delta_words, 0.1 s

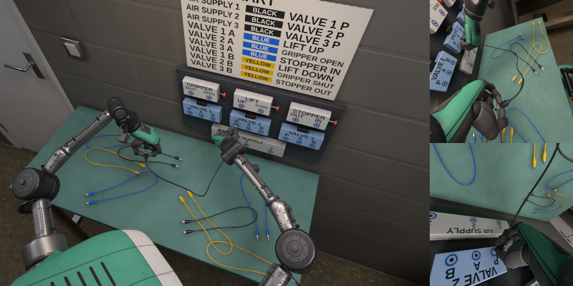R 66 869 700, 34 15 93, -59 80 9, 0, tips 16 44 123, 25 63 126, 5 49 124, -10 43 56, -22 42 51. L -250 882 595, -27 95 -16, -94 -30 -16, 1, tips 17 -35 106, 19 -57 107, 7 -45 63, -10 -43 56, -22 -42 51. Base. Camera 1104, -1 80 59, 100 1 0

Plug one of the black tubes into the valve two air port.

R down 2 near 1 tipaway 3 tipright 1 open 6t499491500i499498498m501511501r500498506l501498507 L away 1 close 1t501493497i501508495m500500500r500501500l501500500 B500500500
